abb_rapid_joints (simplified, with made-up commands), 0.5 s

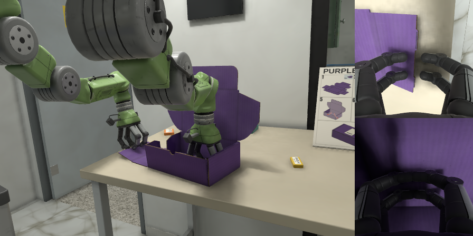R joints -20 3 43 40 32 -103 -36, 509 -39 -3, 1 1 -100, 4 100 1, 0, tips 18 -7 127, 18 3 127, -18 5 127, -18 -6 127. L joints 18 8 31 52 52 -117 -71, 513 277 9, -1 -24 -97, 5 97 -24, 21, tips 19 18 130, 18 -18 131, -18 -18 130, -18 19 130. Torso joints 779. Base. Camera -179 -495 352, 76 61 -22, 62 -78 -6
T_ROB_R: MoveAbsJ [-20.0,2.8,42.8,40.2,32.4,-102.8,-35.6], v10, fine, tool0;
T_ROB_R: g_MoveTo 0.0;
T_ROB_R: Set_thumb [18.3,-7.4,126.9];
T_ROB_R: Set_index [18.4,3.1,127.0];
T_ROB_R: Set_middle [-18.4,4.9,127.4];
T_ROB_R: Set_ring [-18.4,-5.9,127.2];
T_ROB_L: MoveAbsJ [17.7,7.7,30.6,51.5,52.1,-116.5,-71.0], v10, fine, tool0;
T_ROB_L: g_MoveTo 20.7;
T_ROB_L: Set_thumb [18.5,18.4,130.2];
T_ROB_L: Set_index [18.4,-18.3,130.6];
T_ROB_L: Set_middle [-18.4,-18.1,130.2];
T_ROB_L: Set_ring [-18.4,18.6,130.2];
Set_torso [779.1];
Set_base [0.0,0.0,0.0];

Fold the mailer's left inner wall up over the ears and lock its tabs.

T_ROB_R: MoveAbsJ [-19.9,4.0,40.5,38.9,31.6,-100.9,-36.7], v20, fine, tool0;
T_ROB_R: Set_thumb [18.3,4.3,120.7];
T_ROB_R: Set_index [18.4,-16.6,114.4];
T_ROB_R: Set_middle [-18.4,-15.8,113.7];
T_ROB_R: Set_ring [-18.4,15.1,114.4];
T_ROB_L: MoveAbsJ [15.0,7.4,29.4,51.5,50.2,-113.4,-70.6], v50, fine, tool0;
T_ROB_L: Set_thumb [18.5,18.7,130.2];
T_ROB_L: Set_index [18.4,-18.3,130.8];
T_ROB_L: Set_middle [-18.4,-18.7,130.3];
T_ROB_L: Set_ring [-18.4,18.8,130.3];
Set_torso [777.9];
Set_base [0.0,0.1,0.0];
